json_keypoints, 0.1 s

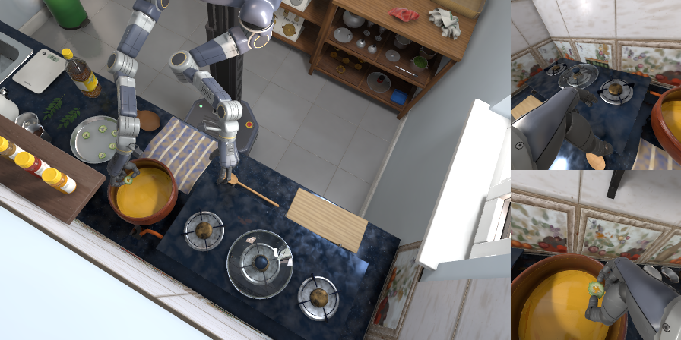R 737 -36 170, 18 32 -93, 87 -50 0, 18, tips 17 24 106, 17 69 107, 6 45 64, -10 42 58, -22 41 53. L 588 267 251, 29 -29 -91, -71 -71 0, 86, tips 15 4 124, 24 -97 125, 6 -97 126, -10 -40 66, -21 -39 59. Base. Camera 958 484 1386, -35 -7 -93, -37 93 7
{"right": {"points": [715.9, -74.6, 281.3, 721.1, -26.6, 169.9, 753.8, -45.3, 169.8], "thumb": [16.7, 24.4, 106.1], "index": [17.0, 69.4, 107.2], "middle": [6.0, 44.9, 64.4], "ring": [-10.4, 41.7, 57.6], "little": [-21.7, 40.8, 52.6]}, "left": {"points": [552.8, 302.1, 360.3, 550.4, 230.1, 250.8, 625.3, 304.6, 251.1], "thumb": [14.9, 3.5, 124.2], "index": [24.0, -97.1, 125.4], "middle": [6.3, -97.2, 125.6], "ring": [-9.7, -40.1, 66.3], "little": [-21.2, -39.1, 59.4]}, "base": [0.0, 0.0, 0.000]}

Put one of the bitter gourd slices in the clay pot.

{"right": {"points": [727.7, -48.3, 234.2, 738.3, -3.5, 122.8, 758.4, -13.9, 122.9], "thumb": [16.8, 27.4, 105.1], "index": [16.9, 66.3, 106.2], "ring": [-10.5, 41.9, 57.3], "little": [-21.4, 40.8, 52.5]}, "left": {"points": [552.8, 302.5, 360.4, 550.3, 230.3, 250.9, 625.5, 305.1, 251.2], "thumb": [14.9, 3.6, 124.2], "index": [24.0, -97.6, 125.5], "middle": [6.3, -97.8, 125.3], "ring": [-10.4, -40.1, 66.1], "little": [-21.0, -39.1, 59.3]}}
